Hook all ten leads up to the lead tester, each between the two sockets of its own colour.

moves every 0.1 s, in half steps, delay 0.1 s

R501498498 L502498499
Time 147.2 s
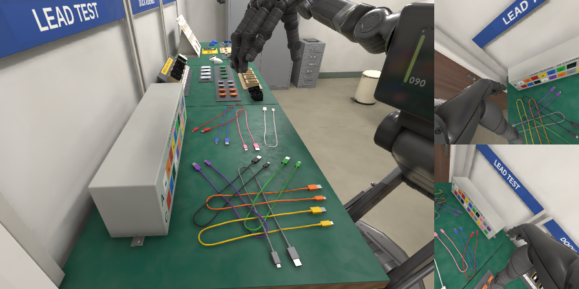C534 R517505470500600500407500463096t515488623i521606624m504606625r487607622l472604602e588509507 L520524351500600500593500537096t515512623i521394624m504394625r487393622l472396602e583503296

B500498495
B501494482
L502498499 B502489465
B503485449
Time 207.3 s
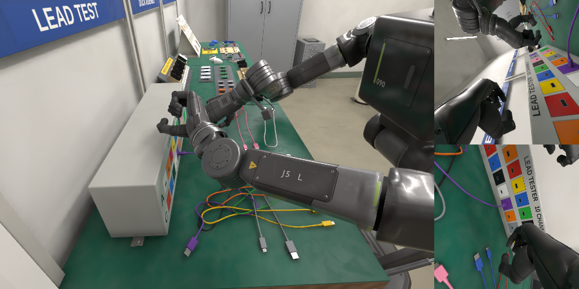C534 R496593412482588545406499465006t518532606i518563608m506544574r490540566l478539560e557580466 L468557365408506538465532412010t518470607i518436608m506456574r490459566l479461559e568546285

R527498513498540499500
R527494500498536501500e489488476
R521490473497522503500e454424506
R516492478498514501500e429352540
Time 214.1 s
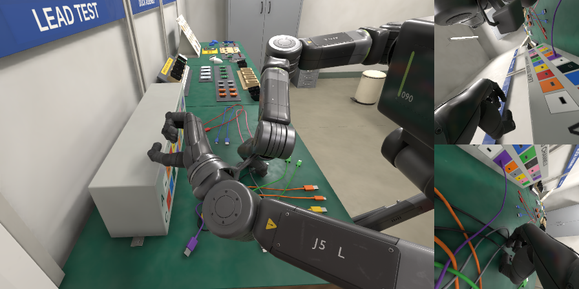C534 R526608376533592522446499584005t518532605i518561607m506544574r490540566l478539560e543539416 L469557341408506538466532412010t518470607i518436608m506456574r490459566l479461559e569546261

R526518515t500499502i499505505e498500509
hold
hold
Ri498506506
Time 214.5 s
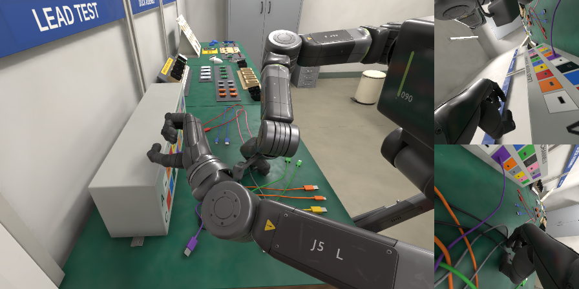C534 R527608377533592522446499584004t518534605i518560606m506544574r490540566l478539560e543537417 L469557341408506538466532412010t518470607i518436608m506456574r490459566l479461559e569546261

Rt499497503
Ri498507506
Rt500500502i499502504
R513518509t500503501i500498502
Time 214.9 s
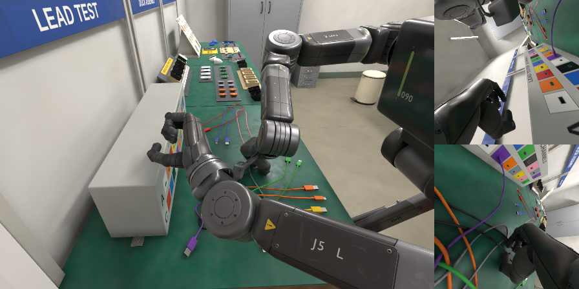C534 R528608377533592522446499584004t517534605i518560606m506544574r490540566l478539560e543537417 L469557341408506538466532412010t518470607i518436608m506456574r490459566l479461559e569546261

Ri500497502e500502500
Rt500503501i500497502
R512518505i500497502
hold
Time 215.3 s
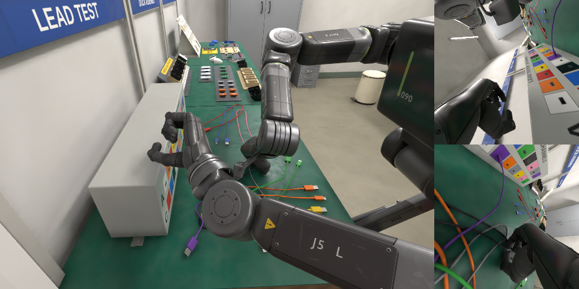C534 R528608378533592522446499584000t517537605i519557606m506544574r490540566l478539560e543535417 L469557341408506538466532412010t518470607i518436608m506456574r490459566l479461559e569546261

Rt501496501
Ri500498502
hold
Ri500498503
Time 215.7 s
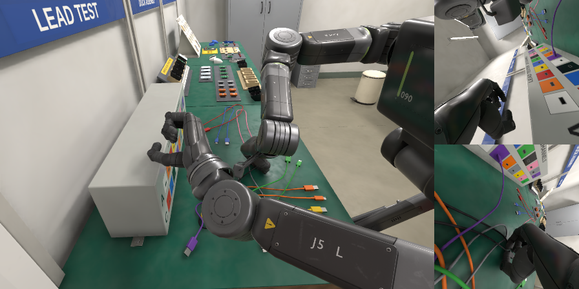C534 R528608379533592522446499584000t517536605i519556605m506544574r490540566l478539560e543535417 L469557341408506538466532412010t518470607i518436608m506456574r490459566l479461559e569546261

hold
Rt501500501i500501502m500500499
Rt501504499i500498500m500500497r500500497l501501498
Rt501506498i500496499
Rm500500497r500500497l501500497
R512516498m500500497r500500497l500500498e501502496
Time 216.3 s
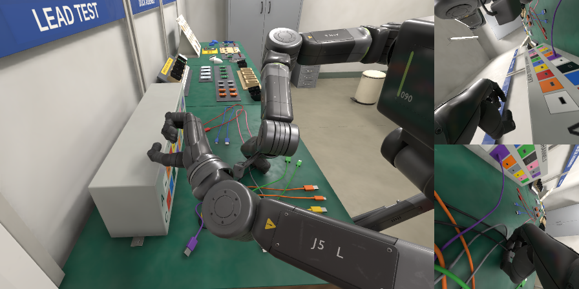C534 R528608379533592522447499584000t518538604i519555604m506544572r490540564l479539558e543536417 L469557341408506538466532412010t518470607i518436608m506456574r490459566l479461559e569546260

R512516498m500500497r500500497l500500498e501498496
R515516500m500500497r500500497l500500498e500500494
Rt500502500m500500497r500500497l501501498
Rm500500497l501501498
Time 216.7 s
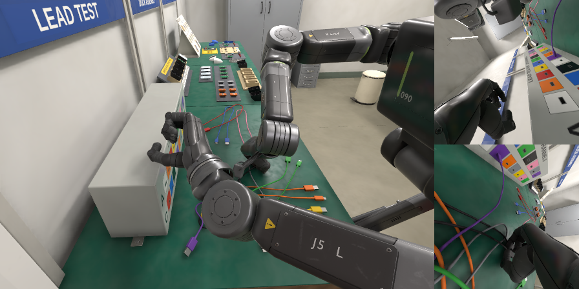C534 R528609379533592522447499585000t518540603i519555604m506544568r490540561l479539555e543534417 L469557341408506538466532412010t518470607i518436608m506456574r490459566l479461559e569546260

R515516502m500500497r500501497l500501498
Rm500500497l500500498
Ri500496501l500501498
Rm500501498r499501499l500501499
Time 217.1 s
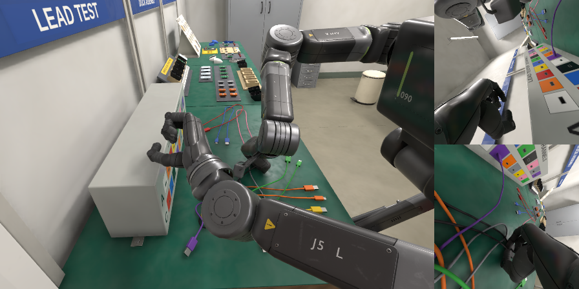C534 R528609379533592522446499584000t518540603i519555604m506544564r490541557l479540552e543534417 L469557341408506538466532412010t518470607i518436608m506456574r490459566l479461559e569546260

R515514502
R515508502r500501499
R513500502r500502499
R511488501t500503499i500495500e501484498
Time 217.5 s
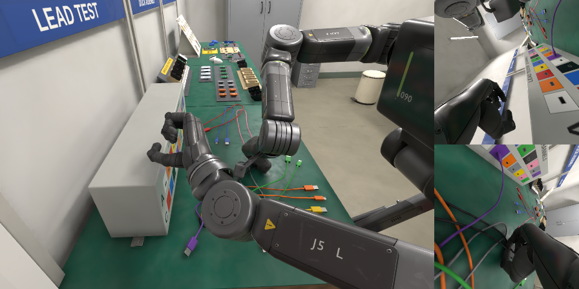C534 R529608379533592522446499584000t518540604i519554605m506545563r490542556l478542551e543534417 L469557341408506538466532412010t518470607i518436608m506456574r490459566l479461559e569546260

R507476502t501504498i501495499e501474498
R504464501t501504498i501496499e502462493
R502464501t500503499i500498500
R501474502t500502499m500500501r500500501
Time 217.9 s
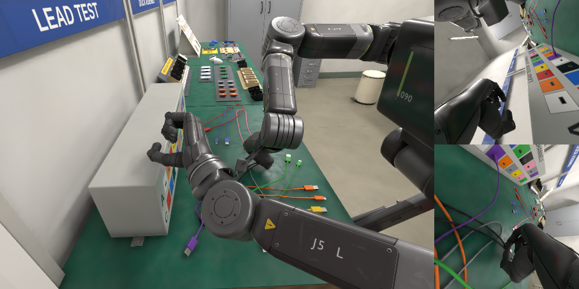C534 R530604379534591522446500584000t518539605i520553606m506545563r490543556l478542551e543529417 L469557341408506538466532412010t518470607i518436608m506456574r490459566l479461559e569546260

Rt500502499r500499501l500500501
Ri500498500m500499502r500499501
hold
Rt500503499r500500501
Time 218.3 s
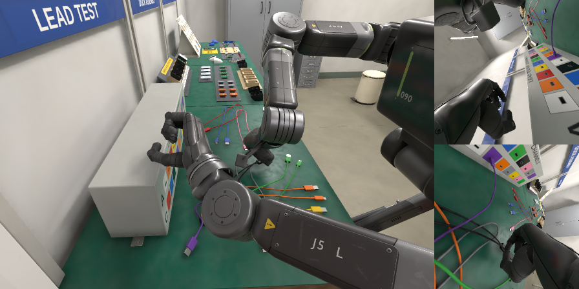C534 R530602379535591522446500584000t518538606i519553607m506544564r490542557l478542552e543526417 L469557341408506538466532412010t518470607i518436608m506456574r490459566l479461559e569546260

hold
hold
hold
Ri500498499
